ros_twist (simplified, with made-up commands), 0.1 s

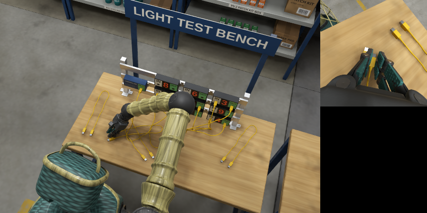R 692 73 857, -21 46 -86, 90 43 1, 15. Base. Camera -191 -264 2591, 54 4 -84, 11 -99 3

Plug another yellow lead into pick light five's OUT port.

twist: {linear: {x: -0.002, y: 0.000, z: 0.005}, angular: {x: 0.00, y: 0.00, z: 0.00}}
gripper: {position: 0.015}
cmd_vel: {linear: {x: 0.000, y: 0.000}, angular: {z: 0.00}}
